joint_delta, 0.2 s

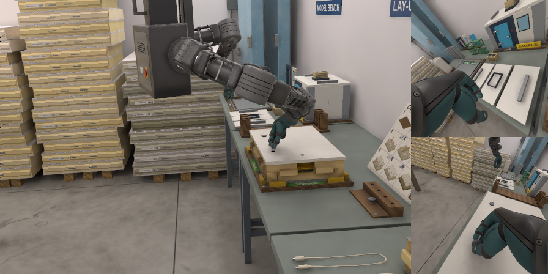R joints 52 76 -76 113 110 -62 -44, 346 -264 139, -37 -1 -93, 24 97 -10, 8, tips 15 30 124, 24 54 125, 6 52 125, -10 41 59. L joints 103 -22 125 114 -45 -40 -79, 476 503 175, 1 0 -100, -77 -64 -1, 30, tips 15 -24 124, 21 -69 125, 4 -69 125, -13 -69 122. Torso joints 449. Base. Camera -388 -1622 657, 30 91 -30, 94 -33 -6

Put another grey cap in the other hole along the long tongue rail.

R495492498490497504496492t500507498i499497499m500497498r500500500 Lt500500500i500499500m500500500r500500500 B500500500
